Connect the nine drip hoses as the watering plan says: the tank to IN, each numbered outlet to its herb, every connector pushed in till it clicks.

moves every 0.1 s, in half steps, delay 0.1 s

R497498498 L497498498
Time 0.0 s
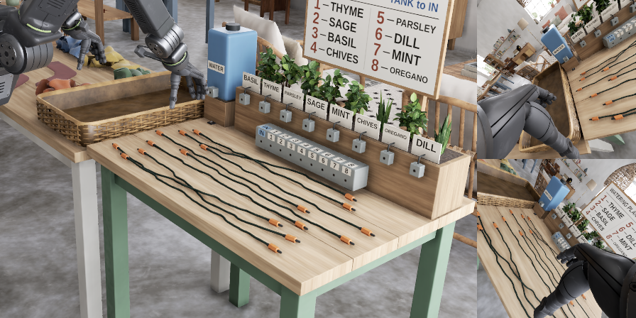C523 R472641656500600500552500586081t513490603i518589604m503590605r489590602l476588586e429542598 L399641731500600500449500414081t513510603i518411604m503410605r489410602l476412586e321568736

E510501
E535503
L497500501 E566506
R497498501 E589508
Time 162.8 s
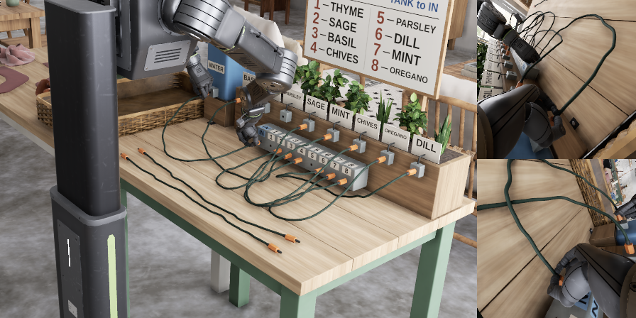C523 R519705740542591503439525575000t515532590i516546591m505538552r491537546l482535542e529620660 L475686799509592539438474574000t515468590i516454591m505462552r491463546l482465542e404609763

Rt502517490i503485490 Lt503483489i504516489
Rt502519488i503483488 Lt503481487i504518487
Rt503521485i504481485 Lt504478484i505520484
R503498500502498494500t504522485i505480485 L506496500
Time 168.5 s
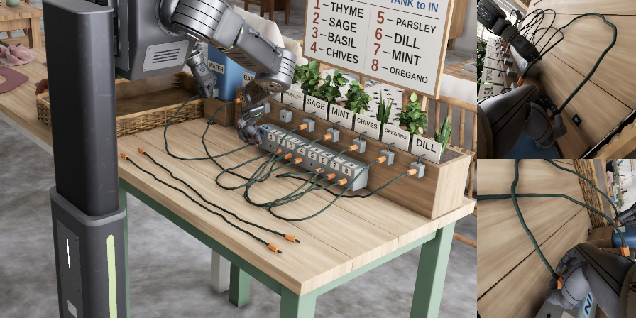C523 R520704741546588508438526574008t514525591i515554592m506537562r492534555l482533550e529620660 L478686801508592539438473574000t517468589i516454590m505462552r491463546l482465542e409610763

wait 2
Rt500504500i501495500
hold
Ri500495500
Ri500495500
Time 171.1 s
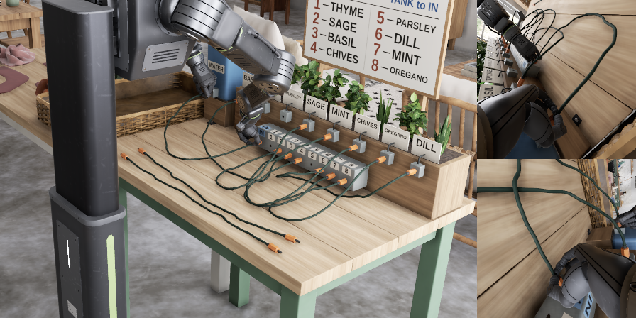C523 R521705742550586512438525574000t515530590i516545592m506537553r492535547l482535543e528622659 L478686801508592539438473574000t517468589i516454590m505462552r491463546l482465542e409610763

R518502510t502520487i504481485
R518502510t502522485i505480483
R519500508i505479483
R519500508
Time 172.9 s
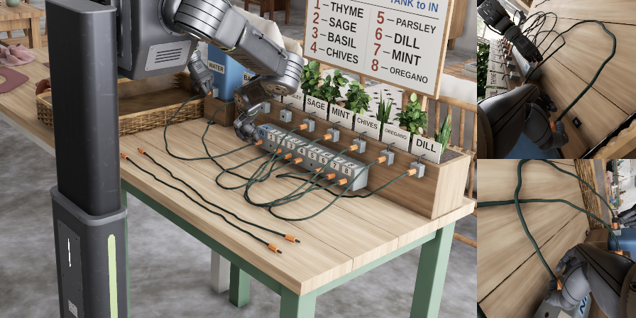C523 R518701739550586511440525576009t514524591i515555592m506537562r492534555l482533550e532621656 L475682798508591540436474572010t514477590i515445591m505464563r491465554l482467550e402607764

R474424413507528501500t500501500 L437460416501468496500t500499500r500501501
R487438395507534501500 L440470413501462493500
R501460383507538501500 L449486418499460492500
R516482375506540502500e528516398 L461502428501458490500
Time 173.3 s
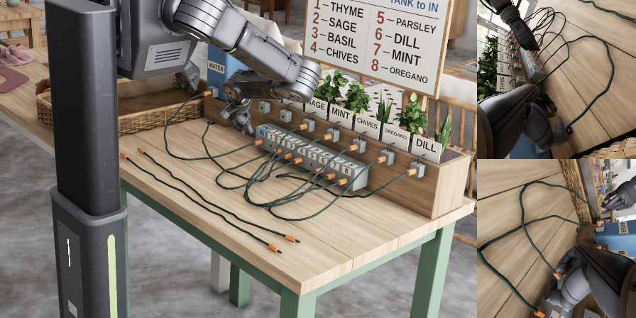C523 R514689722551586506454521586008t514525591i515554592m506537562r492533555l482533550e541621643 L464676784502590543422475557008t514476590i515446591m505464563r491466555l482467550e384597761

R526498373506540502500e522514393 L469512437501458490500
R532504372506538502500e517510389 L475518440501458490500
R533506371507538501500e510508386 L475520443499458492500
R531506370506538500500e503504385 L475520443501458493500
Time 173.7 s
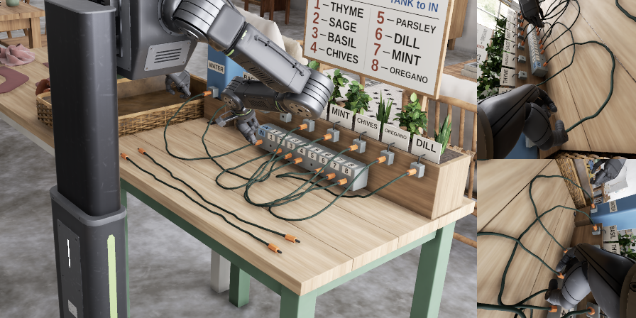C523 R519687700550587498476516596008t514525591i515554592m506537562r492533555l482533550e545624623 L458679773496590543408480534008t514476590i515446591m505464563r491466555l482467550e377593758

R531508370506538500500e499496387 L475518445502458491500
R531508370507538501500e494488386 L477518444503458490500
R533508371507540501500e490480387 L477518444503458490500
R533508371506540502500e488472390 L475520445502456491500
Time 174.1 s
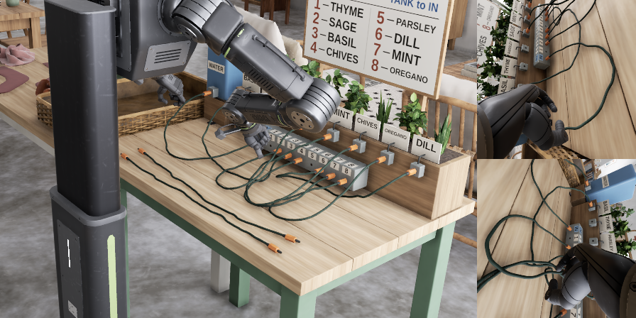C523 R525689674547588490502511599008t514525591i515554592m506537562r492533555l482533550e545623597 L452683762489590542401485506008t514476590i515446591m505464563r491466555l482467550e374596756

R531508370504538501500e484464395 L475520445502456491500
R531506370506538500500e483456399 L475520445502456491500
R533506371507538501500e479450407 L475520445502458491500
R532506372507538501500e480444415 L474520447502458491500e507544488
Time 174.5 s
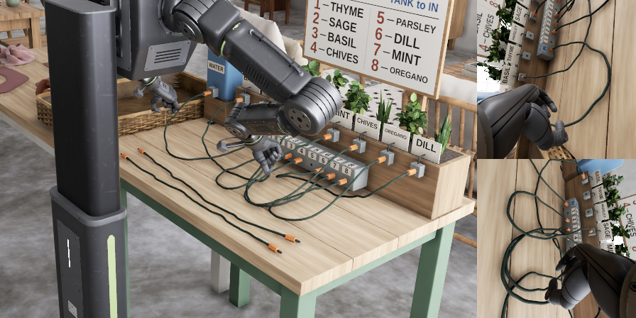C523 R531690650543589482526507596008t514525591i515554592m506537562r492533555l482533550e542615578 L448687752483590539403491478008t514476590i515446591m505464563r491466555l482467550e374603754

R532506372507538501500 L474520447502458491500
R530512374507538501500 L474526447504458493500
R532520378507538501500 L473534446504458493500
R527538390506536502500 L473550446502460494500
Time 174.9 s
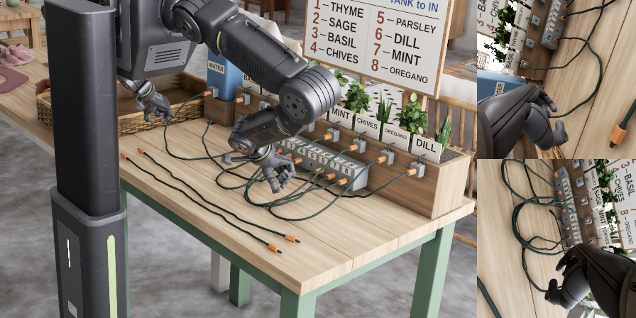C523 R536691630538590478545503589008t514525591i515554592m506537562r492533555l482533550e539607567 L444690743478591536410496456008t514476590i515446591m505464563r491466555l482467550e375609751

R525554406504534501500 L476564448502462494500
R515560432503528500500 L481564458501472496500e501568446
R510552457503520500500 L486552470501480496500e493552450
R504532480 L490530484e491530464
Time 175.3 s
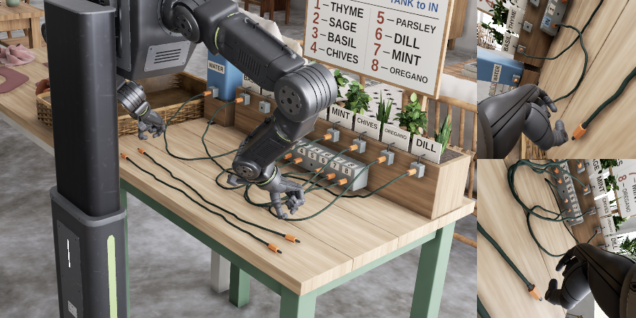C523 R540701614532591474562500578008t514525591i515554592m506537562r492533555l482533550e537604563 L440701735475591532421499438008t514476590i515446591m505464563r491466555l482467550e376622743

hold
R498502499
L500502500500500500500
L500500500
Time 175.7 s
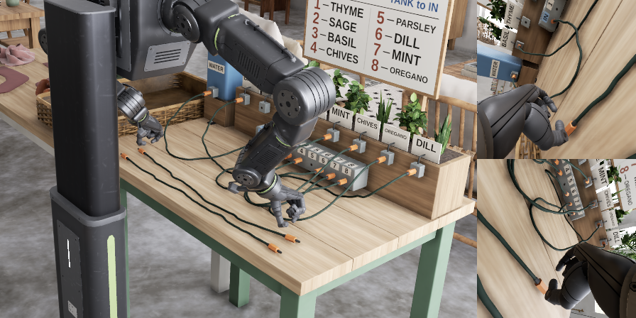C523 R540704612531591474564500577008t514525591i515554592m506537562r492533555l482533550e536606563 L439704733474592531423500436008t514476590i515446591m505464563r491466555l482467550e375626739

hold
hold
R497498500 L497500500
R494496500 L496500502
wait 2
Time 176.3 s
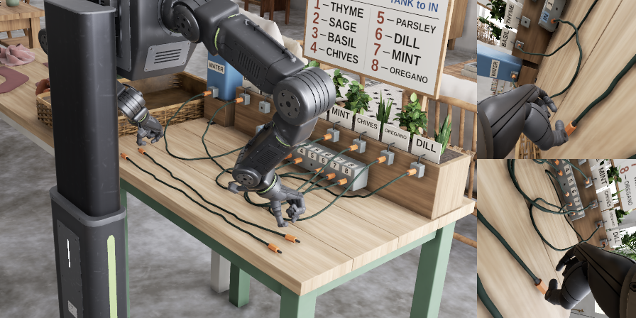C523 R540704613531591474564500577008t514525591i515554592m506537562r492533555l482533550e536606563 L439704734474592531423500436008t514476590i515446591m505464563r491466555l482467550e375626739

hold
R493508496500496500500t500502500i500498500 L495508496500504500500t500498500i500502500
R490518494500492500500t500502499i500497499 L492518491500508500500t500497499i500503499m500500499
R486522491500492500500t500501500i500499500 L491522489500510500500t500499500i500501500m499500500e490506484
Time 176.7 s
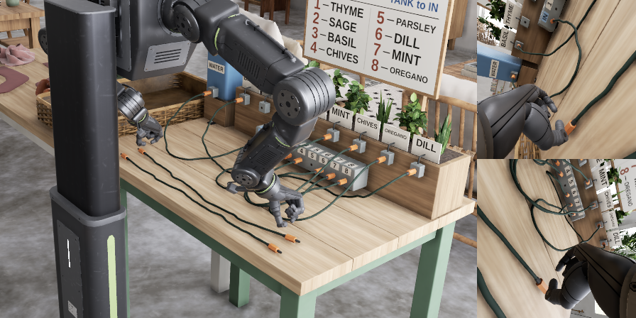C523 R539704612532591474563500578007t514526591i515553592m506537562r492533555l482533550e536606563 L438705733474591531423500437007t514475590i515446591m505464563r491466555l482467550e375626739

R488522493500492500500t500502499i500497499 L491520489500508500500t500498499i500503499m500500499e489506483
R491522495500494500500t501506497i501494497m500500497r500500498l500500498 L491520492500506500500t501494497i501507497m500500498r500500498l500500498e493508484
R494522498t500499500i500499500m499500500r500501500l500499500 L494520495500504500500t500501500i500501500m500500501r501500500l501500500
R496520499500498500500t500498501i500503501r500500501l500500501 L497520497t500502501i500497501m500500501r500500501l500500501
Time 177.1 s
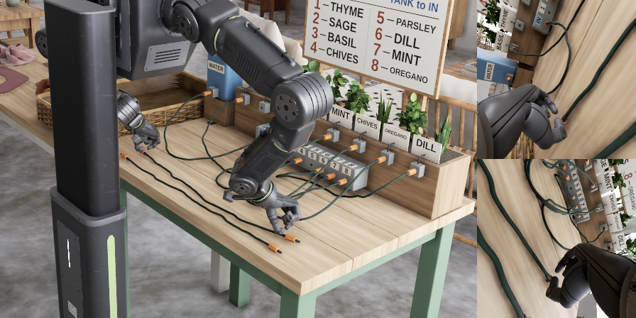C523 R538709611533591476559500580001t515529589i516549590m506537561r492533554l482533549e535608564 L437709732476591533420500441000t515470589i516452590m505464561r492466554l482467549e373627736

R498520499i499504502l500500501 L498518499500502500500i499496502r500500501l500500501
R498516499 L498516499
R500512500 L500512500
L500506500
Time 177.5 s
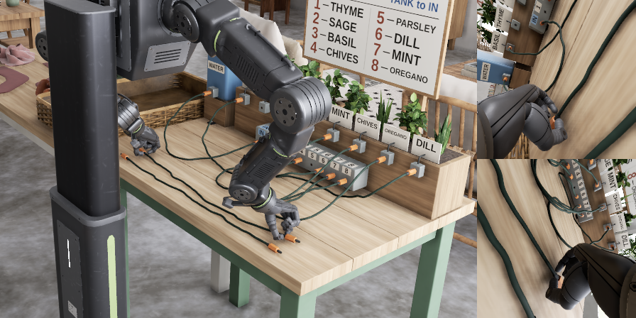C523 R537712611533591476559500581006t515527590i515553592m505537562r492533556l482533550e535611565 L437712731476591533419500441005t515473590i515448592m505464562r492466555l482467550e374628735

hold
hold
Rt500505500i501496500 Lt500495501i500504501
hold
R498502499i500496500 Li500505500
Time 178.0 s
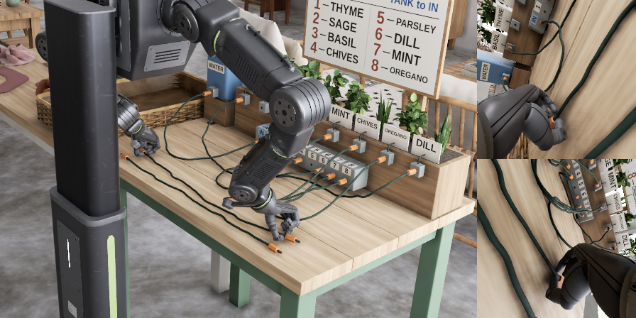C523 R538712611533591476559500581004t515527590i515552591m505537562r492533556l482533550e535611565 L437712732476591533419500441004t515473590i515448591m505464562r492466555l482467550e374629735

Rt500503500i500496501 Lt500497500i500505500
Rt500497500i500500501 Lt500502500i500501500
Rt501506496i501493496m500500499r500501499l500500499 Lt501493495i501508495m500500499r500500499l500500499
Rt502516490i503485490m501500497r500500497l501500498 L497504500t503484490i504516490m500500497r500500497l500500498
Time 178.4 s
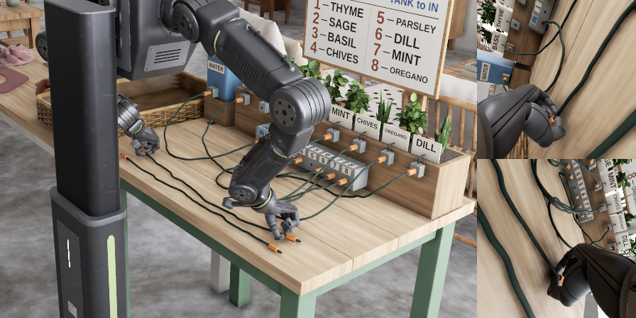C523 R538712611533591476559500581000t514530590i515549591m505537562r492533556l482533550e535611565 L437712732476591533419500441000t514469591i515452592m505464562r492466555l482467550e374629735

Rt504521486i505481486 Lt504478485i505520485l501500498
R498496499t503518489i504483489m500500497r500500497l501500498 L498498499t503482488i504517488m500500497r500500498l501499498
R498490499t503519488i504482488m500500497l500500498 L498492499t503480487i504519487m500500497r500500498l501499498
R497480500t502515491i503485491r500500498l500500498 L500482497t503482488i504517488r500500498l500500498
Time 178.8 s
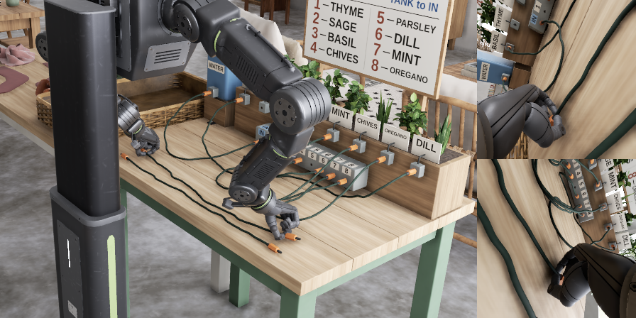C523 R537712611533591476559500581000t515533589i516547590m506537559r492534553l483533548e535612565 L437712732476591533419500441000t515468589i516453590m505464559r492466553l482467548e374629735

R495472503t502512494i503488494m500500497r500500498l500500498 L501472496t502486492i503514492m500500497r500500498l500500498
R489460507t501509496i501491496r500500498 L505460491t501490495i502510495r500500498l500500498e487492497
R483450511m500500498r500500498l500501498 L510450485t501491495i502509495m500500498r500500498e482494487
R483454511i502490495m500500498r500500498 L510454482t501489494i502511494m500500498r500500498l500500498e484498484
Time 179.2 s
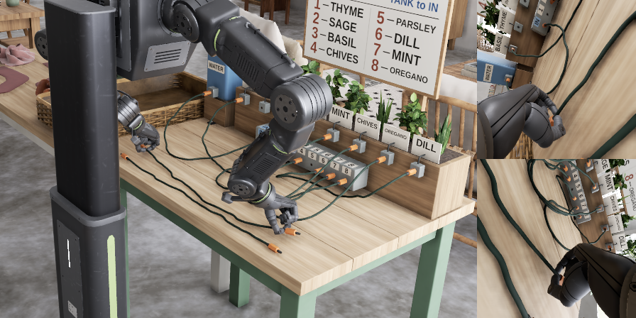C523 R537708612533591476559500581000t514532590i515547591m505537555r492534550l482533545e535609564 L437708731476591533419500441000t515468590i516453591m505464555r492466550l482466545e373627735

R489472507t502512493i503488493 L506472490t502486492i503513492m500499498r500499498l500499498e491500489
Rt502515491i503486491m500501498r499501499l500501499 Lt502484490i503515490
Rt502511494i502490494r499501499l500501499 Lt502489494i502511494m500499499
Lt501490495i502510495r499499499l500499499
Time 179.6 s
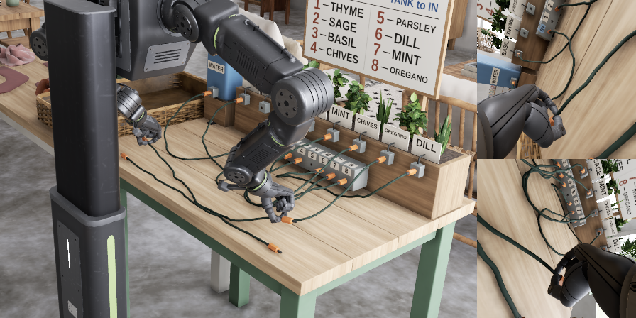C523 R534702613533591476559500581000t514532590i516546591m506537553r492534548l482534544e535606562 L439702729476591533419500441000t515468590i516453591m505463553r492466548l482466543e371627733

Rr500501499l500501499
Lr500499499
R500498503500498500500 L502498501
R508492522500494500500 L519492511502506501500e501504496
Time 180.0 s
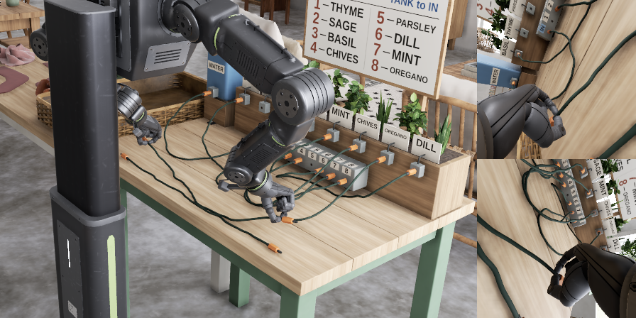C523 R535702613533591476559500581000t515532590i517547591m506538552r492535547l482535543e535606562 L439702729476591533419500441000t515468590i516453591m505462553r491465547l482465542e371627733

R517482545497486500500 L542484525500514503500e509504502
R529474571496480502500 L566474540499524504500
R536466591494474500500 L584466552499530504500
R540462604494470500500e528498529 L593462560500534506500t501488493i502511493r499499500l500500501
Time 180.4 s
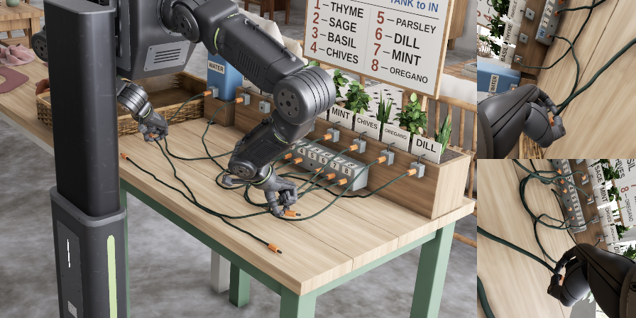C523 R537699620535591477553502585000t515532590i517547591m506538552r492535547l482535543e537605564 L445700732477591535415498448000t515468590i516453591m505462553r492465547l482465542e372628734

R539462609494468500500i501489494r500501500e532502540 L598462561500534506500t502486492i503513492
R532464614494466500500t502514492i502487492 L596462557500536506500t502484490i503515490
R521468615493464502500t502516490i502485490 L595460551500540506500t502482488i503517488
R506474617493462502500t503518488i503483488 L589464541499542507500t503480486i504518486
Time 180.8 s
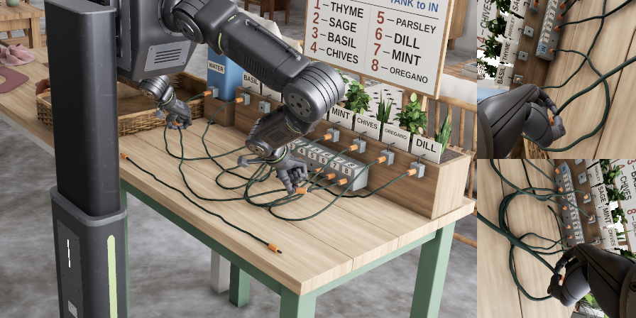C523 R545693640538590480536505593000t515532590i516546591m506538552r492536547l482535543e542606570 L463693743481590539406494467000t515468590i516454591m505462553r491464547l481465543e381628742

R490480617493460502500t503520487i504482487 L579468530499542507500t504478484i505520484
R475488617493460499500t504521485i505480485 L568472518499542507500
R462496614493460499500 L560476509500542506500i505520485
R450502612492462501500e521532599 L552480500499542507500
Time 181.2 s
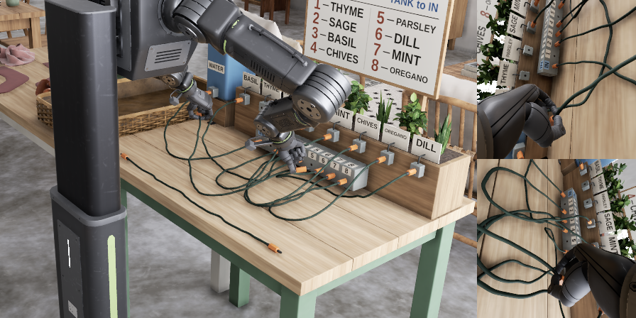C523 R545690661542590485512511599000t515532590i516546591m506538552r492536547l482535543e547611583 L478687750487589543401489493000t515468590i516454591m505462553r491464547l481465543e390627748

R443506609493462502500e518526606 L548484493499542507500
R440508606493462502500 L545484490499542507500
R440508606493460502500 L543486489499544507500
R440508606492460501500 L543486486499542507500
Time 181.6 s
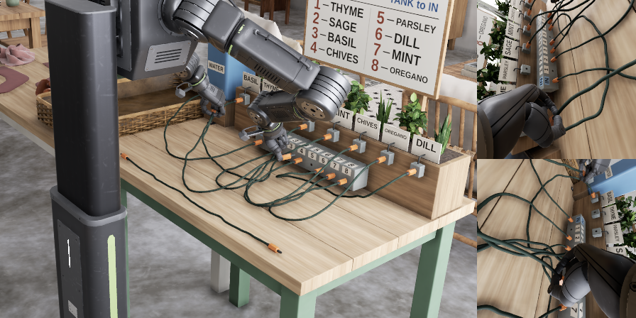C523 R535691682544589491488516598000t515532590i516546591m506538552r492536547l482535543e550617602 L488684750495589546403484519000t515468590i516454591m505462553r491464547l481465543e398625753

R440508606493462499500 L543486486499542507500
R438508605494462500500e487502617 L542484488499542507500
R441510604493462502500 L543484489499542507500
R450514607493462502500 L546486492499542507500
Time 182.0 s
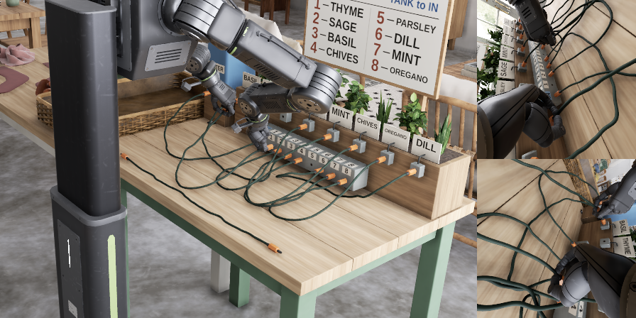C523 R525693702546589497464521591000t515532590i516546591m506538552r492536547l482535543e549619623 L496682748503589546413480544000t515468590i516454591m505462553r491464547l481465543e405623756

R462522607493462502500 L549490497499542510500
R490536596496468502500 L561496512499540507500
R517546579496474502500 L567502525499534507500
R532544555499484502500 L561506533499526504500
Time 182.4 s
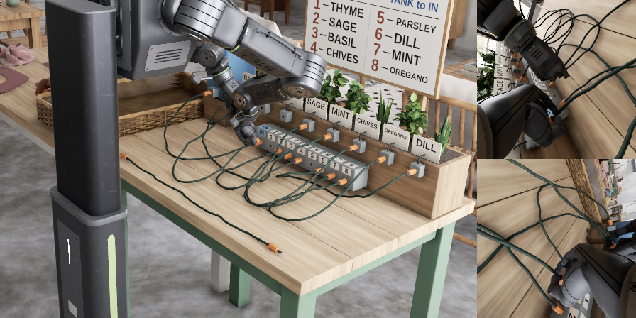C523 R518697721545589503444525579000t515532590i516546591m506538552r492536547l482535543e543618644 L506681748510589544428475565000t515467590i516454591m505462553r491464547l481465543e415620758

R533534535500490500500 L548506530500516503500
R521518515 L527504518
R510508503
Rt503520486i504481486 Lt503480486i504519486
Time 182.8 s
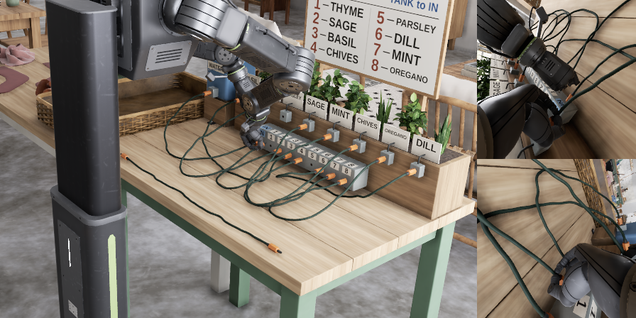C523 R523704730544590506438526574000t515532590i516546591m506538552r492536547l482535543e538618652 L516682753513590542438474574000t515467590i516454591m505462553r491464547l481465543e425620758

Rt502516490i503485490r500501499 Lt502485490i503515490m500500499l500500499
Rt501511494i502489494m500501499l500500499 Lt501489494i502511494m500499499r500499499
R500498497i502490494 Lt501490494i502510494
hold
